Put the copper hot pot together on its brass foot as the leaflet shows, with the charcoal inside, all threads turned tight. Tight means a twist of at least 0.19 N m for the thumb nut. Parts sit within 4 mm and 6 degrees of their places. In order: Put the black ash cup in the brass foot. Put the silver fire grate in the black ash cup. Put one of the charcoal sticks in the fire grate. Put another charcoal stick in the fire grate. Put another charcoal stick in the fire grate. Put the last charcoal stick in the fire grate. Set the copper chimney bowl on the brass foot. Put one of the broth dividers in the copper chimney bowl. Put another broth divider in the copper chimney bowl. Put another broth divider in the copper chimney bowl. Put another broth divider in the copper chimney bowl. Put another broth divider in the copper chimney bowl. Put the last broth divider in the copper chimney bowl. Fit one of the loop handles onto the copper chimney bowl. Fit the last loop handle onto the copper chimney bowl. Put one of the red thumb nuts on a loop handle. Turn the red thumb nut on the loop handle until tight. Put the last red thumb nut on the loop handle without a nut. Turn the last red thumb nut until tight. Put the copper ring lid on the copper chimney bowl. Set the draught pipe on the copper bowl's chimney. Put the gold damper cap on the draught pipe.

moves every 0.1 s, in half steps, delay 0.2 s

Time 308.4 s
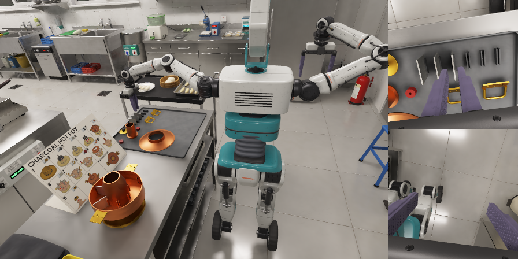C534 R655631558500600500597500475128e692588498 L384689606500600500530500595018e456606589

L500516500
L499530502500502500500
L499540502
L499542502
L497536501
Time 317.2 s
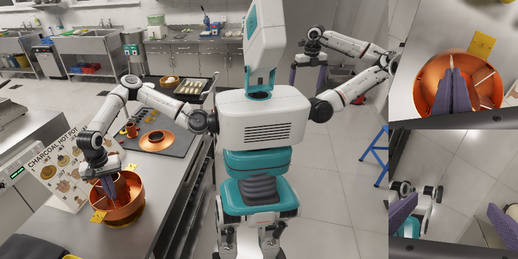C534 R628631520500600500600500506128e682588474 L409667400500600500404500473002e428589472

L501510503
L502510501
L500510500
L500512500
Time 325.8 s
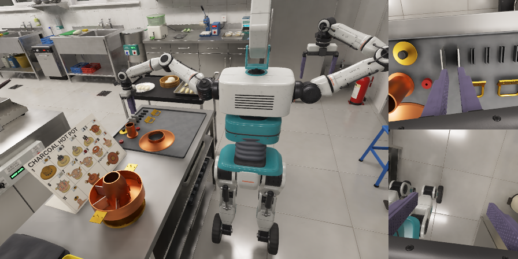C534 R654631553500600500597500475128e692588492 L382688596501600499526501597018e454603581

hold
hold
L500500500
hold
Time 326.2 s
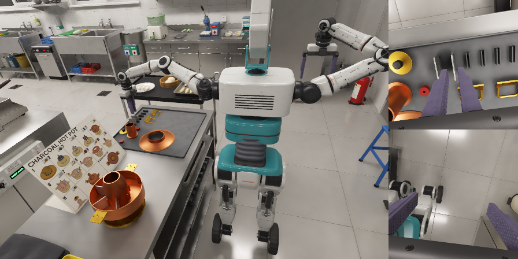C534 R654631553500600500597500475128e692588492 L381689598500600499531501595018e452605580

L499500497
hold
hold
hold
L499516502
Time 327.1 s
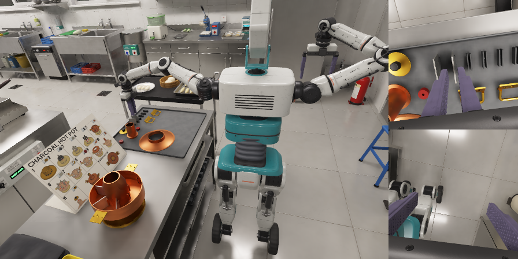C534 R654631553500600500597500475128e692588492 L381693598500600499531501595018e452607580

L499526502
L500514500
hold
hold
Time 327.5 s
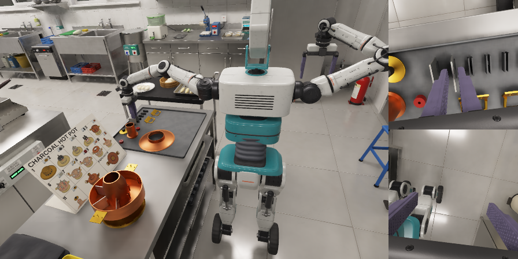C534 R654631553500600500597500475128e692588492 L381699598500600499531501595018e451611580

L500500500500500500482
hold
hold
hold
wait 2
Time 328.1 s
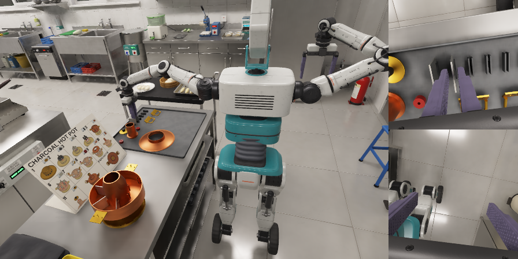C534 R654631553500600500597500475128e692588492 L381700598500600500531500595007e451612580

hold
hold
L500482500
L501460498
L504438491500502500500
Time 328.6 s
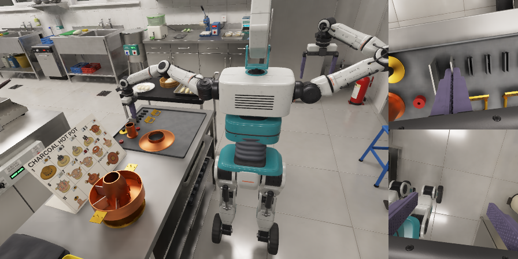C534 R654631553500600500597500475128e692588492 L381700598500600500531500595002e451612580

L507426478
L521424451500504500500
L532428420500506500500
L538430405498508499500
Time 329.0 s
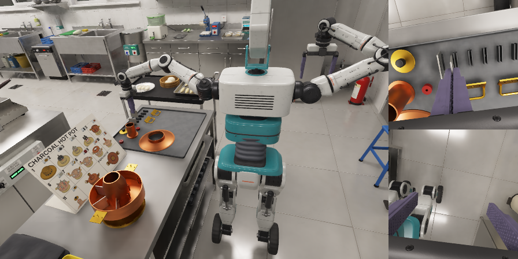C534 R654631553500600500597500475128e692588492 L382686595500600500532500595002e453603580

L541432400497508498500
L541434397498508499500e535432480
L541434397498508499500e531436475
L541434397497508498500e528444473
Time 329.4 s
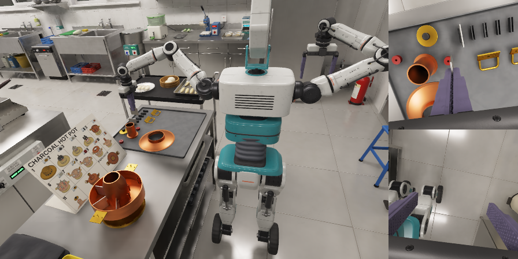C534 R654631553500600500597500475128e692588492 L391671574499600501537499593002e463586580

L539434399497508498500
L541436397498508499500
L543440394498508499500
L543450389498508499500
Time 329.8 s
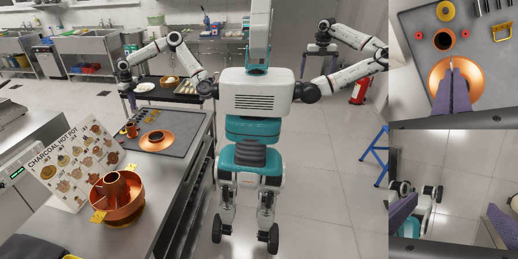C534 R654631553500600500597500475128e692588492 L400656552500600501542499591002e469573574

L544462388498508499500
L545478383497510498500
L545488383496510499500e490486472
L542496391497508501500e482496480
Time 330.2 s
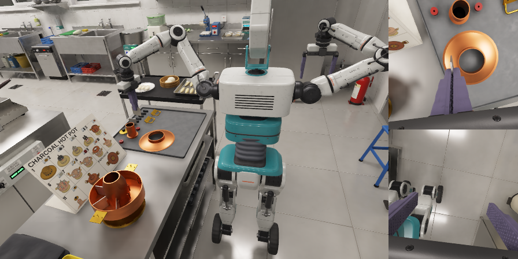C534 R654631553500600500597500475128e692588492 L410646528500600502547499588002e473564565

L537500406498508499500e473506487
L525500430e475510490
L514500454e481512497
L508500477497502501500e489508502
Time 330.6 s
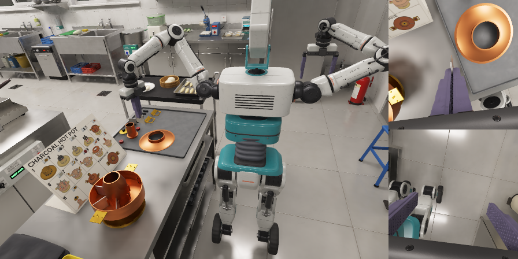C534 R654631553500600500597500475128e692588492 L418646509500600501552499585002e470561559

hold
L500498500498500499500
hold
hold
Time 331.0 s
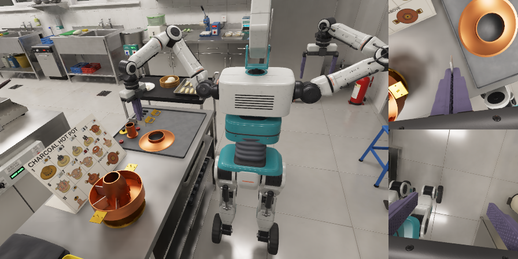C534 R654631553500600500597500475128e692588492 L420646502500600500554500584002e468563559

B499500501
B492500508
B479500520
B464499535
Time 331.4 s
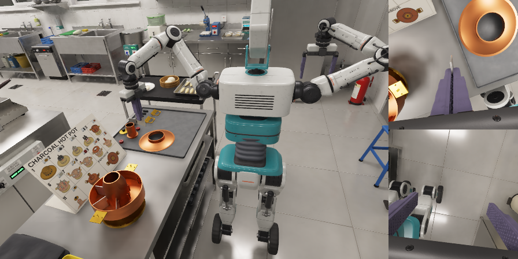C534 R654631553500600500597500475128e692588492 L420645502500600500553500585002e467563559

L497502491 B452498546
R498498496 B444497553
B442497556
B444497555
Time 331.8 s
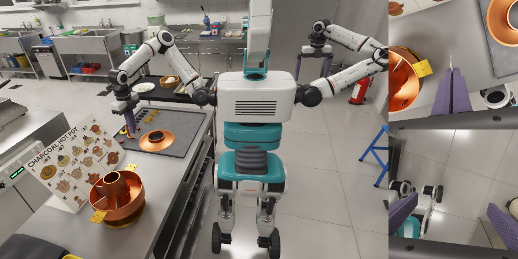C534 R644631546500600500599500486128e689588491 L417646469500600500543500590002e459563536

B450498549
B460498539
B473499527
L501498506 B488500513
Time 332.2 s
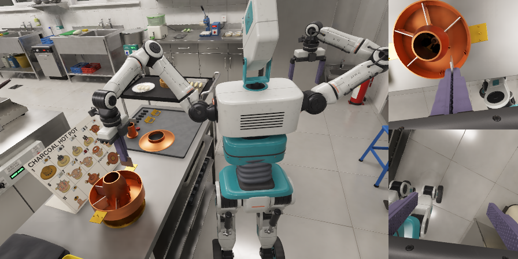C534 R631630535500600500600500502128e684587488 L420646423500600501529499596002e450563494

R502502504 L500498507
hold
hold
hold
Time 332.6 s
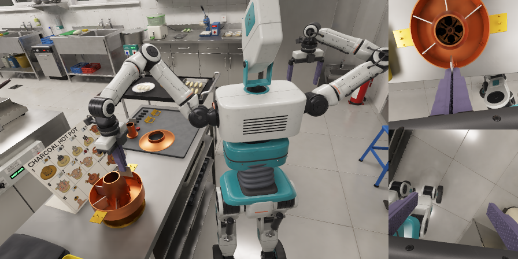C534 R629631533500600500600500506128e683588487 L421646414500600500525500597002e449563481

hold
hold
L506512499
L509528497
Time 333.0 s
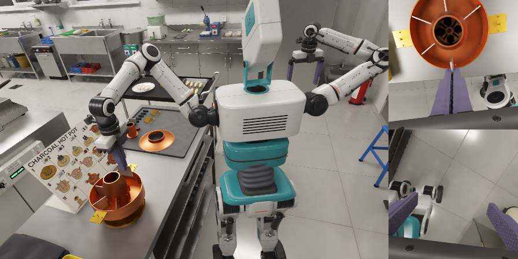C534 R629631533500600500600500506128e683588487 L421646414500600500525500597002e449563482

L508538498e483514503
L503542499e473526508
L500544500e476522503
L500544500e485514497
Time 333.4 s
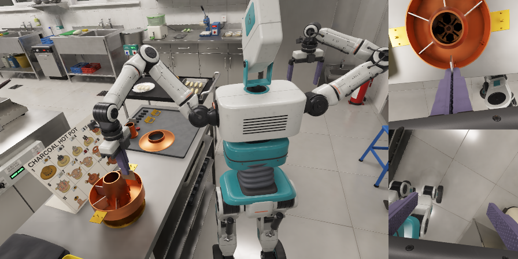C534 R629631533500600500600500506128e683588487 L423652414500600500525500597002e447564482

L498544499e487510494
L497542501e487510494
L499538502e481518499
L499532502e477526506
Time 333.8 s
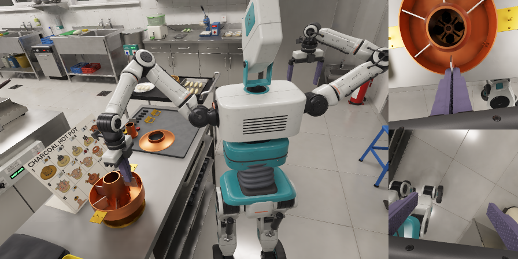C534 R629631533500600500600500506128e683588487 L423662414500600500525500597002e443568481

L499518502e484518506
hold
hold
hold
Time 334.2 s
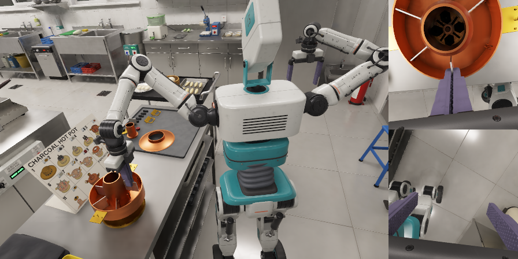C534 R629631533500600500600500506128e683588487 L422667414500600500525500597002e439572482

hold
hold
hold
L499498502
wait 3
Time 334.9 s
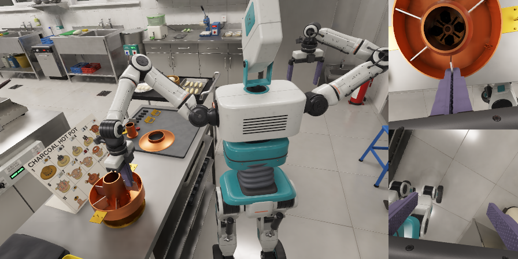C534 R629631533500600500600500506128e683588487 L422667414500600500525500597002e439572482

L500504500
L500508500
L497510501
L497510501
L500512500499500502500
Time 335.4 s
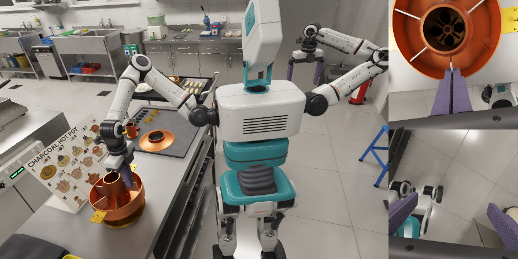C534 R629631533500600500600500506128e683588487 L422668414500600500525500597002e439572482

L500512500
L500510500
L500510500
L500510500
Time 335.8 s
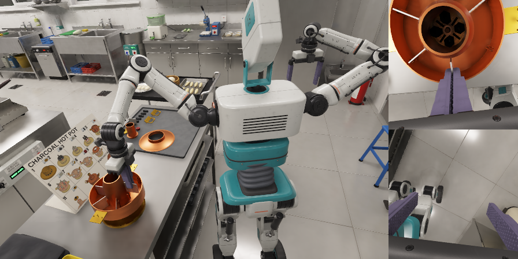C534 R629631533500600500600500506128e683588487 L422670414500600500525500597002e438573481

L500510500
L500512500
L500512500
L500512500
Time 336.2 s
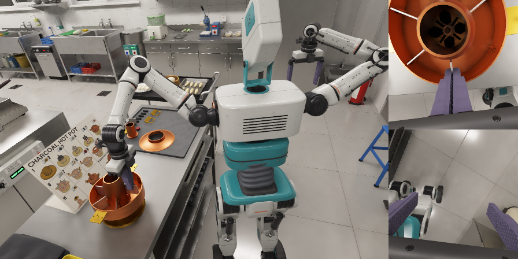C534 R629631533500600500600500506128e683588487 L422673414500600500525500597002e438573481

L502510501
L502510501
L500510500
L500512500
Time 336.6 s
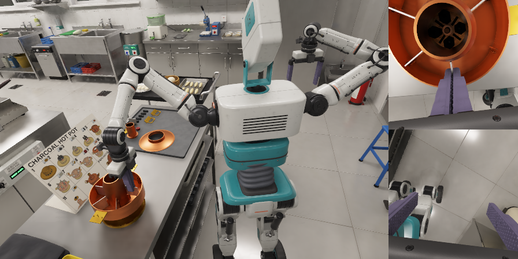C534 R629631533500600500600500506128e683588487 L422675414500600500525500597002e437574480

L500512500e491512499
L500510500e489516505
L500510500e489516505
L500510500e491514503
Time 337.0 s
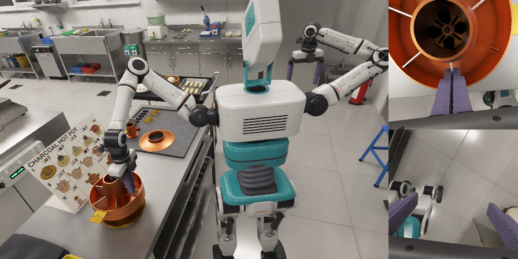C534 R629631533500600500600500506128e683588487 L422678414500600500525500597002e436575479

L500512500e493510500
L500512500
L500510500
L500510500
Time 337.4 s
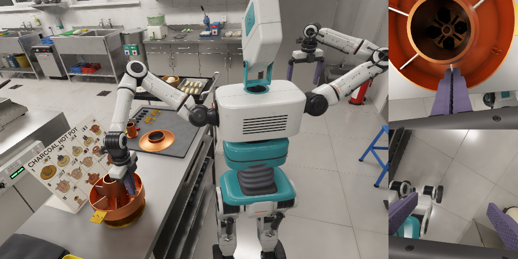C534 R629631533500600500600500506128e683588487 L422680414500600500525500597002e434578480

L500510500
hold
hold
L500502500500500500511
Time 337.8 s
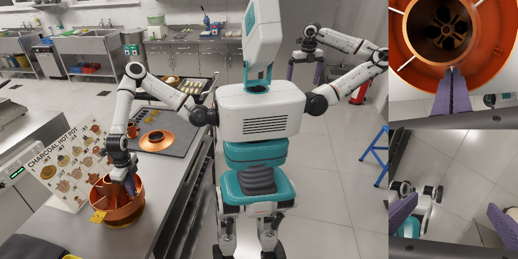C534 R629631533500600500600500506128e683588487 L422683414500600500525500597002e433579479

hold
hold
hold
hold
hold
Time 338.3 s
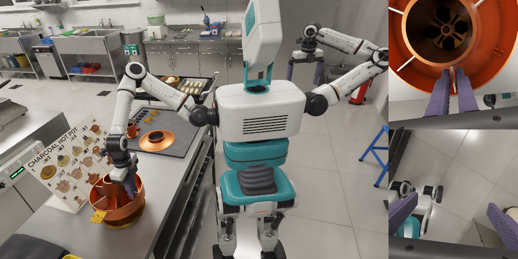C534 R629631533500600500600500506128e683588487 L422683414500600500525500597012e433579479

hold
hold
L500480500
L500460500500500500505
L500438500
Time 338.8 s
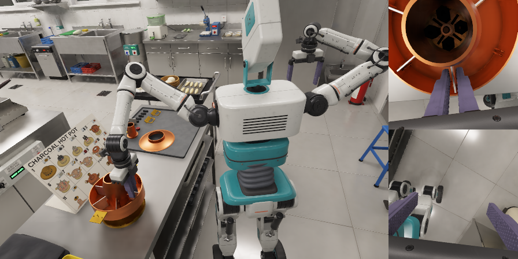C534 R629631533500600500600500506128e683588487 L422683414500600500525500597013e433579479

L500422500
L499412502
L500414500
L500432500
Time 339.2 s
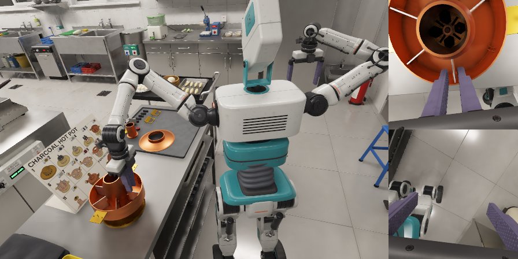C534 R629631533500600500600500506128e683588487 L422670414499600499525501597018e437576483

L500456500
L500480500
L500494500
hold
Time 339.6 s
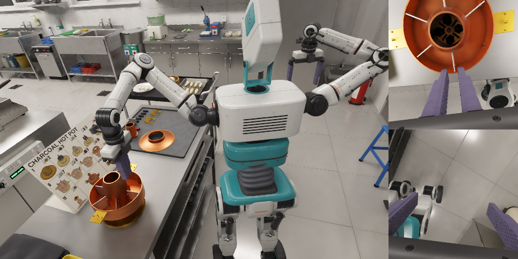C534 R629631533500600500600500506128e683588487 L422655414500600499525501597018e441572486

hold
B502500499
B509500491
B523499477
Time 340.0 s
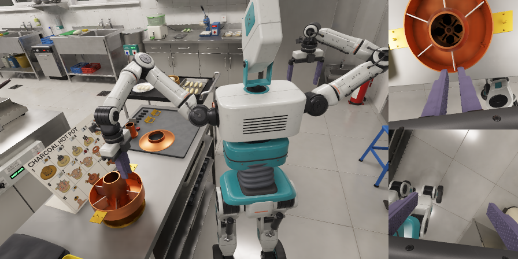C534 R629631533500600500600500506128e683588487 L422654414500600500525500597018e441572486

L499500504500500500500 B539499462
R503504507 L501498510 B550498451
R502502504 B554498447
B552497449
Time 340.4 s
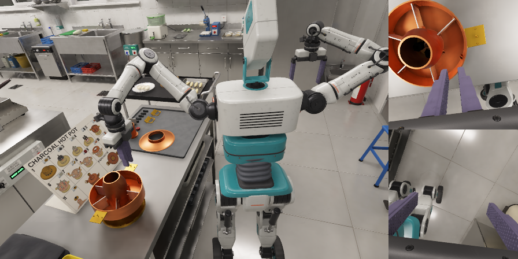C534 R635631539500600501600500497128e685588488 L419655437500600500533500594018e443572502

B544498457
B530499469
B514500485
R496498495 L497502491
